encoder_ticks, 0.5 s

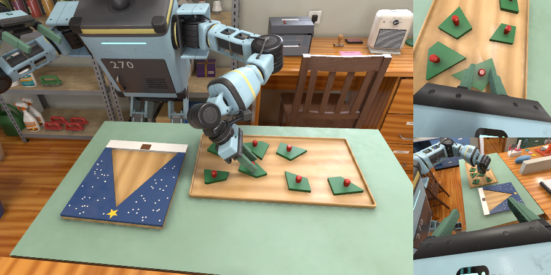R joints 94 40 -18 121 -73 88 -10, 412 -129 343, 15 85 -51, 99 -10 13, 110. L joints 119 55 -104 95 -120 104 129, 526 474 34, -2 64 -76, 100 0 -2, 32. Torso joints 395. Base. Camera 1134 441 593, -78 -13 -61, -13 99 -4
3120,2498,1843,3426,1218,3044,1938,110,3399,2675,867,3128,678,3233,3518,32,395,0,0,2048

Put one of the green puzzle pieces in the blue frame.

3120,2498,1843,3426,1218,3044,1938,110,3397,2677,866,3129,676,3231,3521,0,395,0,0,2048
